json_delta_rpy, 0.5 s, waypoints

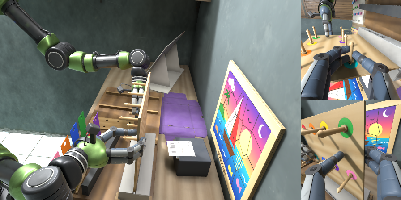R 624 -389 227, 92 38 0, 38 -92 0, 30, tips 0 -24 146, 12 23 146, -12 23 147. L 650 -175 164, -12 -96 -25, 11 24 -96, 3, tips 0 11 146, 12 -10 147, -12 -8 147. Base. Camera 565 -845 614, 16 85 -50, 99 -13 9

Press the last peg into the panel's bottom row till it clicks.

{"right": {"position": {"x": -0.7, "y": -0.1, "z": 0.0}, "rotation": {"roll": 0.0, "pitch": 0.0, "yaw": -0.1}, "grip": 0.22, "thumb": {"thumb_x": 0.0, "thumb_y": 0.1, "thumb_z": 0.0}, "index": {"index_x": 0.0, "index_y": -1.0, "index_z": -0.4}, "middle": {"middle_x": 0.0, "middle_y": -2.7, "middle_z": 0.0}}, "left": {"position": {"x": 3.6, "y": -0.6, "z": 0.2}, "rotation": {"roll": -0.1, "pitch": 0.0, "yaw": 0.1}, "grip": 0.00, "thumb": {"thumb_x": 0.0, "thumb_y": -10.1, "thumb_z": -4.2}, "index": {"index_x": 0.0, "index_y": 8.4, "index_z": -3.7}, "middle": {"middle_x": 0.0, "middle_y": 8.4, "middle_z": -3.1}}}
